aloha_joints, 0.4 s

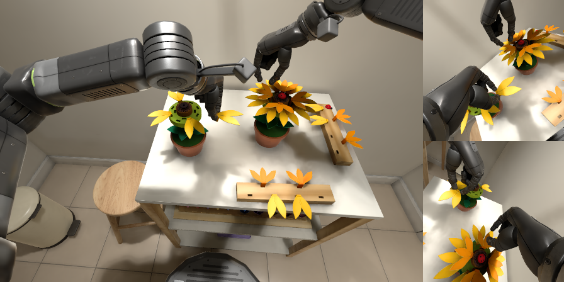R joints 110 35 -101 79 123 -58 -32, 552 -99 1048, 0 0 -100, 34 94 0, 7, tips 15 31 125, 15 62 126, 7 44 74, -10 40 66, -22 40 59. L joints 88 31 -74 119 59 -87 75, 445 25 1021, -2 -13 -99, -98 19 -1, 2, tips 15 -35 124, 16 -58 125, 6 -44 72, -10 -40 64, -21 -39 58. Torso joints 277. Base. Head 5 49. Camera 96 6 1359, 61 5 -79, 8 -100 0
[1.542, 0.549, -1.284, 2.081, 1.024, -1.526, 1.317, 0.02, 0.015, -0.035, 0.124, 0.016, -0.058, 0.125, 0.006, -0.044, 0.072, -0.010, -0.040, 0.064, -0.021, -0.039, 0.058, 1.919, 0.610, -1.770, 1.383, 2.141, -1.019, -0.566, 0.07, 0.015, 0.031, 0.125, 0.015, 0.062, 0.126, 0.007, 0.044, 0.074, -0.010, 0.040, 0.066, -0.022, 0.040, 0.059, 0.277, 0.000, 0.000, 0.000, 0.082, 0.861]

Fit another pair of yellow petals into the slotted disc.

[1.575, 0.543, -1.277, 1.999, 0.979, -1.667, 1.497, 0.00, 0.016, -0.038, 0.124, 0.016, -0.057, 0.125, 0.006, -0.044, 0.072, -0.010, -0.040, 0.064, -0.021, -0.039, 0.059, 1.920, 0.610, -1.770, 1.383, 2.141, -1.019, -0.566, 0.07, 0.015, 0.032, 0.125, 0.015, 0.062, 0.126, 0.007, 0.044, 0.073, -0.010, 0.040, 0.065, -0.022, 0.040, 0.059, 0.277, 0.000, 0.000, 0.000, 0.082, 0.861]
